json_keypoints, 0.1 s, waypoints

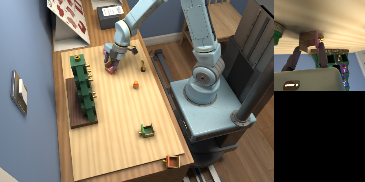R 457 -160 853, 38 22 -90, -51 86 0, 52. Camera 552 618 1678, -16 -59 -79, -97 25 0
{"arm": {"points": [411.1, -186.7, 960.1, 475.3, -191.1, 852.6, 438.9, -128.9, 852.5]}}

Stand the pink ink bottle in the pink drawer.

{"arm": {"points": [409.2, -185.0, 961.5, 472.7, -189.4, 853.5, 436.4, -127.2, 853.7]}}
